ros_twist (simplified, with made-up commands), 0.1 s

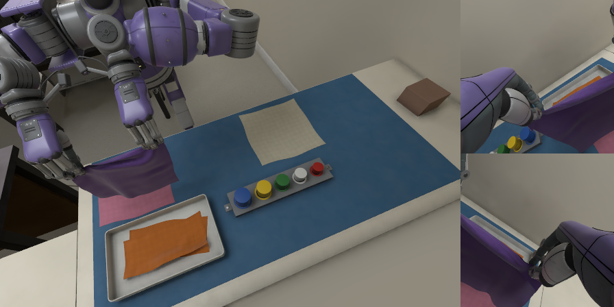R 500 -168 255, 15 0 -99, 99 0 15, 0, tips 17 42 123, 22 57 126, 4 55 126, -12 50 121. L 499 11 271, 15 1 -99, -99 0 -15, 0, tips 14 -53 121, 21 -64 125, 4 -65 124, -12 -62 122. Base. Camera 867 122 674, -53 12 -84, 35 93 -9

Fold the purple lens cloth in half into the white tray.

right_twist: {linear: {x: 0.000, y: 0.000, z: 0.000}, angular: {x: 0.00, y: 0.00, z: 0.00}}
right_gripper: {position: 0.000}
right_thumb: {thumb_x: 0.000, thumb_y: 0.000, thumb_z: 0.000}
right_index: {index_x: 0.000, index_y: 0.000, index_z: 0.000}
right_middle: {middle_x: 0.000, middle_y: 0.000, middle_z: 0.000}
right_ring: {ring_x: 0.000, ring_y: 0.000, ring_z: 0.000}
left_twist: {linear: {x: 0.000, y: 0.000, z: 0.000}, angular: {x: 0.00, y: 0.00, z: 0.00}}
left_gripper: {position: 0.000}
left_thumb: {thumb_x: 0.000, thumb_y: 0.000, thumb_z: 0.000}
left_index: {index_x: 0.000, index_y: 0.000, index_z: 0.000}
left_middle: {middle_x: 0.000, middle_y: 0.000, middle_z: 0.000}
left_ring: {ring_x: 0.000, ring_y: 0.000, ring_z: 0.000}
cmd_vel: {linear: {x: 0.000, y: 0.000}, angular: {z: 0.00}}
